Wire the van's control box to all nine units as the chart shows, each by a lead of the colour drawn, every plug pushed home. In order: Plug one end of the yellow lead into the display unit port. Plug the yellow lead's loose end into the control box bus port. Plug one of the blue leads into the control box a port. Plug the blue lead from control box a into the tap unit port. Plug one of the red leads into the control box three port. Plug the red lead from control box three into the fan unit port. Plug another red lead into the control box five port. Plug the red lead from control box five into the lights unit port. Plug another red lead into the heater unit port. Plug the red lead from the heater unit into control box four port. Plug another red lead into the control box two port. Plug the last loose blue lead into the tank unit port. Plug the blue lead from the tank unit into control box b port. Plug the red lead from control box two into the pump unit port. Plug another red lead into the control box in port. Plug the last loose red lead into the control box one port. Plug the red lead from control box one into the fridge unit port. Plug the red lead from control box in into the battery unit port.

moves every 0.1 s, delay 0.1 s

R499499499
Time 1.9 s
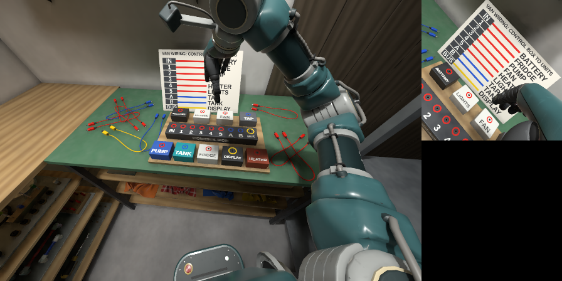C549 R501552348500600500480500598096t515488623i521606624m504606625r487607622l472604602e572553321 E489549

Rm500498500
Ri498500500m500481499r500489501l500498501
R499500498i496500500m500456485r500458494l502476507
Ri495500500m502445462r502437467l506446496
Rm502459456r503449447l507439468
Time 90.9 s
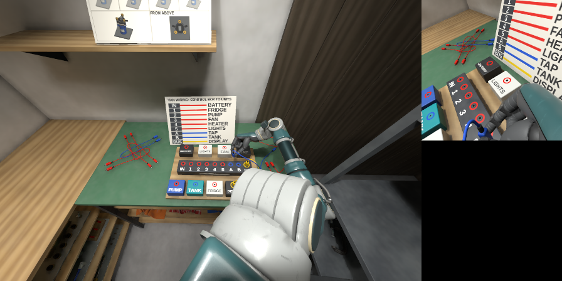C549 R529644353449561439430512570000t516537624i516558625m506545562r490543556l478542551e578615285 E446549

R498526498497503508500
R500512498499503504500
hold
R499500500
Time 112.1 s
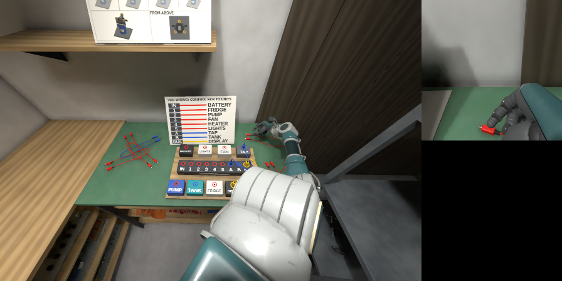C549 R569662407438577517526500596013t515527624i515566625m506544574r490540566l479539560e573614296 E446549

R498524499
R499511499500501499500
hold
hold
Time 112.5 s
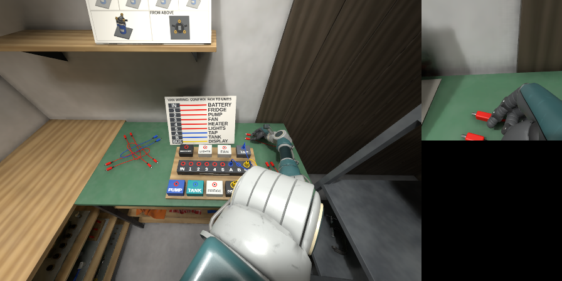C549 R569672407440577519531500595013t515527624i515566625m506544574r490540566l479539560e569618297 E446549

hold
R495504501500499501500
R491510502501498502500
R490511502
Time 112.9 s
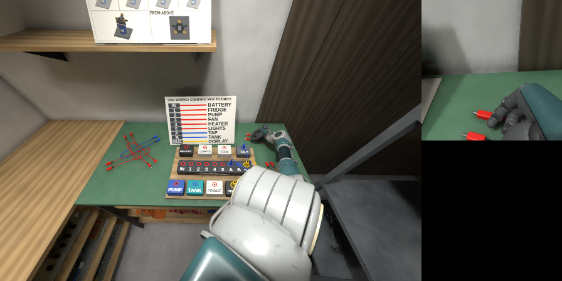C549 R568673407439577519530500596013t515527624i515566625m506544574r490540566l479539560e568618298 E446549

R491509501
R495505500
hold
Rt499500500
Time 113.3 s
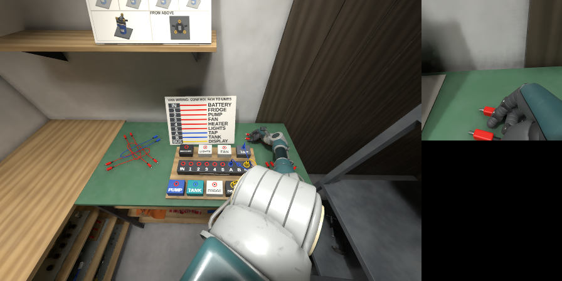C549 R565677408438576519529500596013t516527624i515566625m506544574r490540566l479539560e565619300 E446549

hold
Rt499503500i500498500
R499500499500500499500t499505500i500496500
hold
Rt499505500i500496500
Rt498505500i500496500
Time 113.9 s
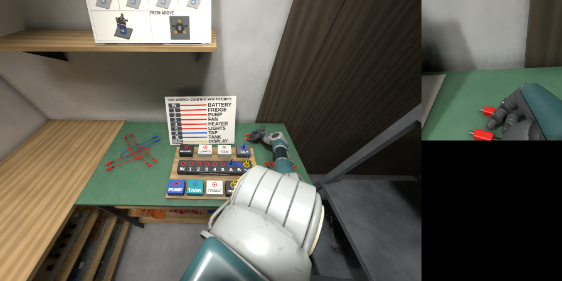C549 R565677408438577519529500596008t517531625i516563625m506544574r490540566l479539560e565619300 E446549

Rt498505500i500496500
Rt498506499i500495500
Rt498506499i500495500
R499499499t498503499i500499500
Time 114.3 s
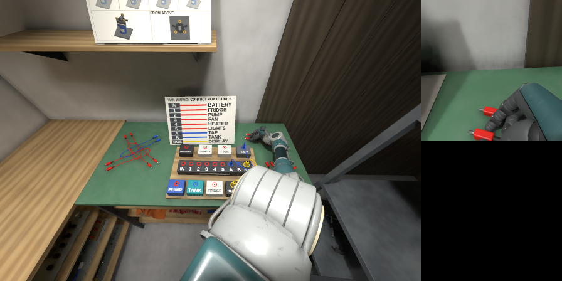C549 R565676408438577519529500596002t517535625i516559626m506544574r490540566l479539560e565619300 E446549

R499494499t500512496i502489496m500500498r500500499l500500499
R499488499t502522492i504480491m500500497r500500497l501500497
R499480499t502517494i503484493
R499477498t501512496i501488496m500500497r500500497l501501497
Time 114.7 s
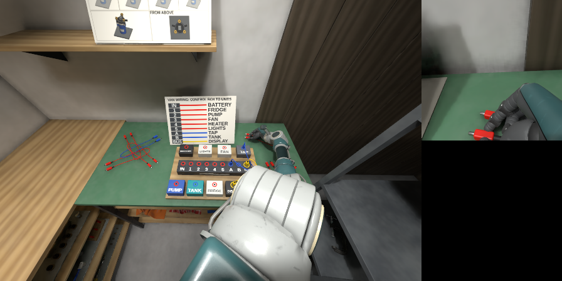C549 R565673408439577519529500596000t516536624i517558625m506544572r490540564l479539558e566619298 E446549

R499484498m500500497r500500497l501501497
Rt502512496m500500497
Ri502488495m500500497r500500497l500500498
hold
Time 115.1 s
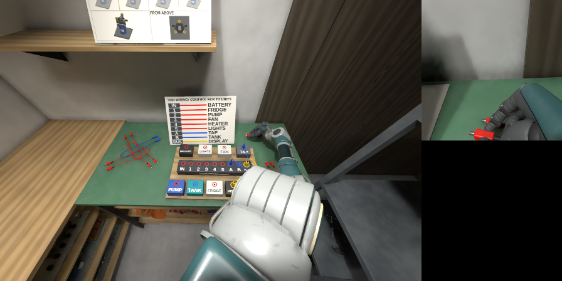C549 R565668408439577519529500596000t516536624i516558626m506544569r490540561l479540555e569618296 E446549

Rm500500497r500501497l500500498
hold
R499492499500499499500m500500497l500501498e506494502
R499479499499498498500e511490501
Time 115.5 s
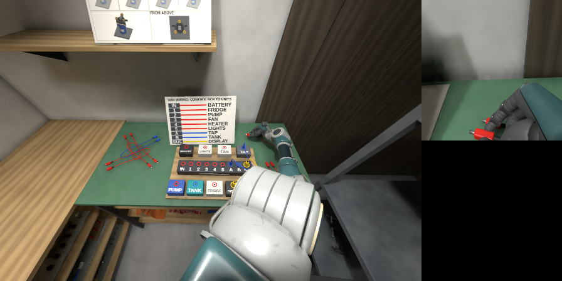C549 R565668408439577518529500596000t516536624i516558625m506544566r490541558l479540553e569618296 E446549

R499467499499495496500m500501497r500501499e515486502
R497458499498490492500t502514495i502487495l500501499
R495456499498487488500t502517494i503484494r499501499
R494458498498487487500t502519493i503482493r499501499
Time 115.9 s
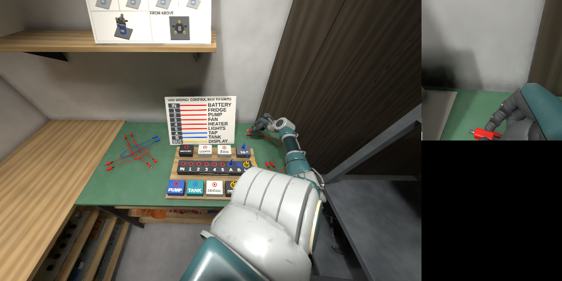C549 R564653408445583511518500598000t516536624i516558625m506545563r490542557l478541551e576612296 E446549

R492461496498487487500t503522491i504479491r499502499
R491462495499487486500t503524489i505477489
R489463493500487486500t503527488i505474488
R485465491501487486500t503526488
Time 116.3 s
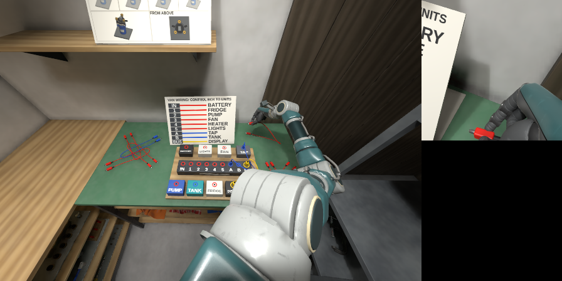C549 R562637406462593500499500600000t517537624i516558625m506545562r490543556l478542551e584602299 E446549

R481469487502487486500
R476475483502487486500
R472483479503487487500
R470492477504487487500
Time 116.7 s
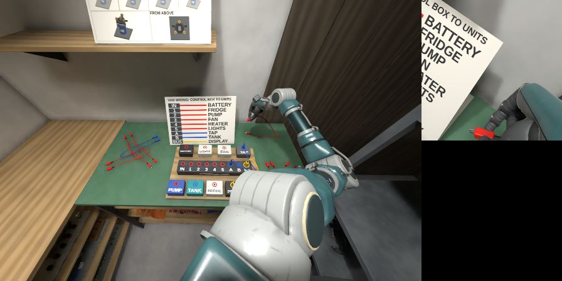C549 R554625400483598498479499598000t517538624i516558625m506545562r489543556l478542551e588595300 E446549

R469499475504487487500e506494495
R469502475504487487500e506493496
R468504475505487488500e504496496
R468504475507487488500e503498496
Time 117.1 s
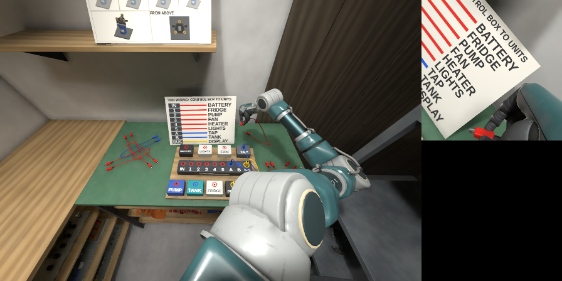C549 R542625390503600503460499592000t517538624i516558625m506545562r489543556l478542551e591592297 E446549

R469505475507487488500t502522491i504476489e503497497
R470506475507487489500t503524490i505475488e501501497
R469507475508487489500t503525489i505473487e496512495
R468507474509488489500t502518493i503480491e494513497
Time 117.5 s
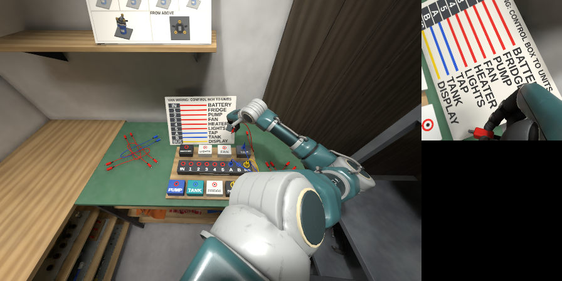C549 R529627380519597516443498582000t517537624i516558625m506545562r489543556l478542551e592592295 E446549

R466508472510490488500t501515495i503484494e495508501
R463510469511494487500t501518493i502481492
R460511467512497487500t502515495i497483493
R459512467513499487500t504519493i500481492
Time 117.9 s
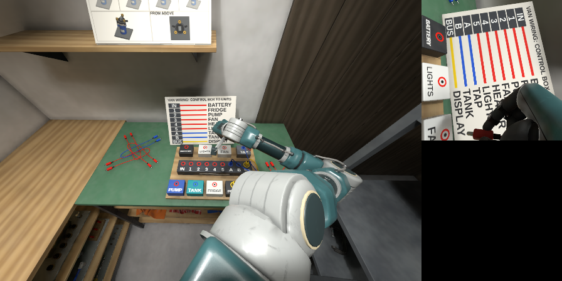C549 R514631368533588534432497574000t516537624i519558625m506545562r489543556l478542551e589597297 E446549

R461516469513500487500t505521491i501478490e466531516
R464522471513500487500t504524489i503477489e460542505
R469531473511500488500t503527488i505475488e463537499
R476541479509500490500e471529492
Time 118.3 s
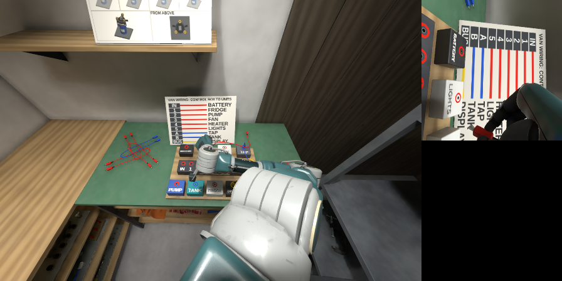C549 R499638356549572550432496573000t520537624i517558625m506545562r489543556l478542551e576609303 E446549

R485543486506500494500t501525489i504474487e481521488
R493533493
R499519497500499499500
R500508498t500523490i505477489
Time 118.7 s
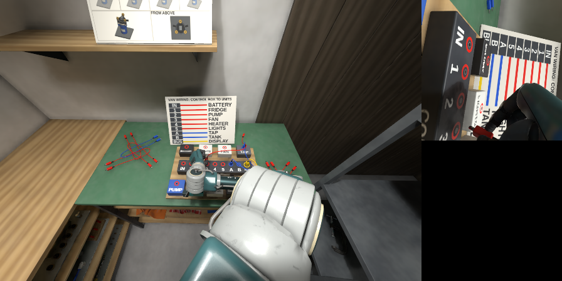C549 R494654351555564555432496573000t520537624i516557625m506545562r489543556l478542551e566619300 E446549

Rt499515495i503484494
Rt498511497i502489496
hold
Ri502488496
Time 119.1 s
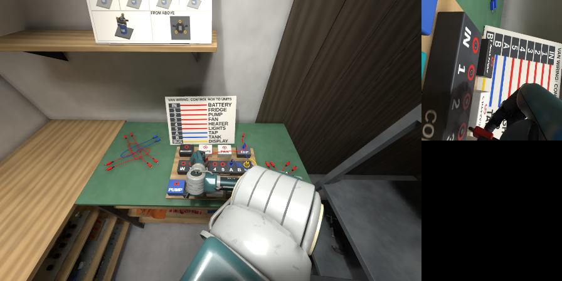C549 R494655351554564555431497572000t518536625i516558625m506545562r489543556l478542551e566619299 E446549

hold
R500499500
hold
hold
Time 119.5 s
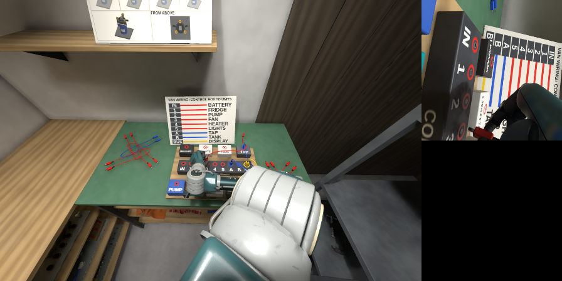C549 R494655351554564555431497572001t518536625i516558625m506545562r489543556l478542551e566619299 E446549

hold
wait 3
R500500498501500495500
R499501497501500491500
R499504498500501489500
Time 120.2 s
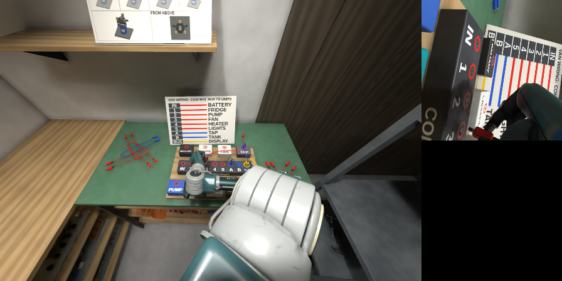C549 R494655351557561555431500572001t518536625i516558625m506545562r489543556l478542551e566619299 E446549

R499506498500501489500
R499505498500500493500
R499503498
R500503499
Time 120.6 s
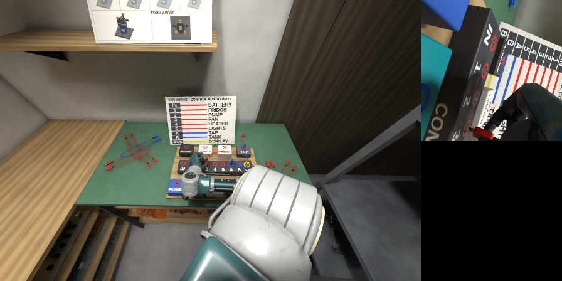C549 R494657351565553555432508573001t518536625i516558625m506545562r489543556l478542551e561622300 E446549

R500504499
R500503498
hold
Rt500515494i502485494
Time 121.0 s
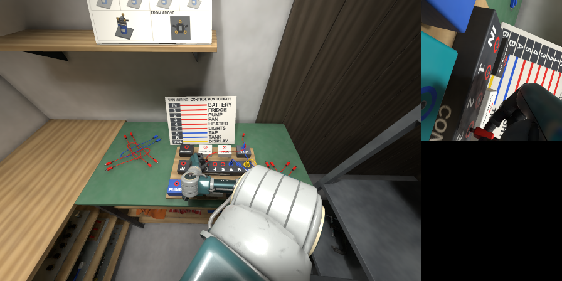C549 R494658351565553555432508573001t517536625i516558625m506545562r489543556l478542551e561622300 E446549

Rt501518493i503482493
Rt502520492i504480491
Rt502524490i505476489
R501502498502500502500t502525489i504474487
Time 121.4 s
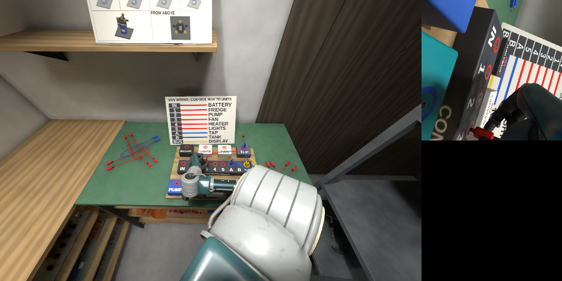C549 R494658351565553555432508573000t518537624i518558625m506545562r489543556l478542551e561622300 E446549

R502503497504500504500
R502503497i505476488
R501504498501500501500t503524490i505476489
R501504499
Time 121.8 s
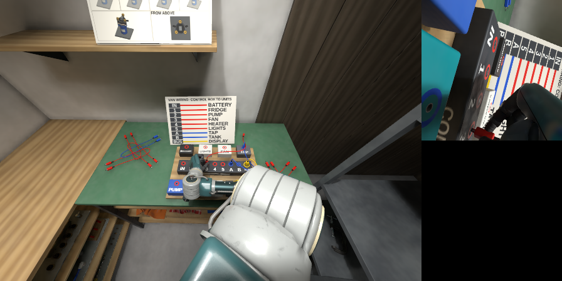C549 R494658351562553557431503573000t517537624i516558625m506545562r489543556l478542551e562622299 E446549

R501505499
R501505499
R501506499
R501506499
